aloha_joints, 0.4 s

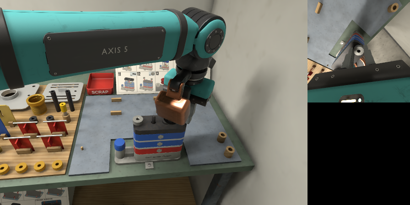R joints 11 3 92 0 85 153, 683 -119 153, 0 0 -100, 28 -96 0, 27. Camera 337 -333 512, 57 53 -63, 71 -70 5
[0.189, 0.057, 1.602, -0.002, 1.476, 2.668, 0.24]

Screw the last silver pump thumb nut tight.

[0.190, 0.058, 1.600, -0.001, 1.479, 2.550, 0.38]
